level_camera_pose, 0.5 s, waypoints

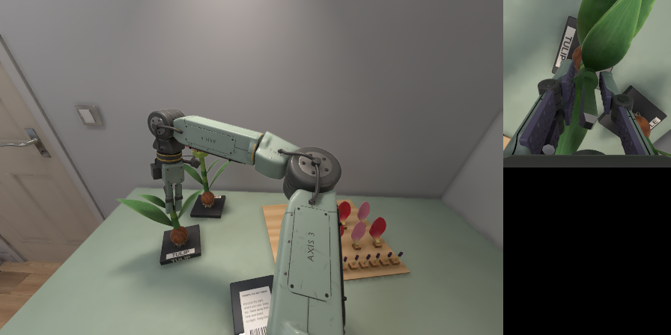R -243 394 435, -14 98 -10, -59 0 81, 26. Base. Head 14 31. Camera 590, 0 52 85, 100 0 0
R439598359486598490441500581026 B500500500 E500500

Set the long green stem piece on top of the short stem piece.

R449578363486599490444500583026 E499500
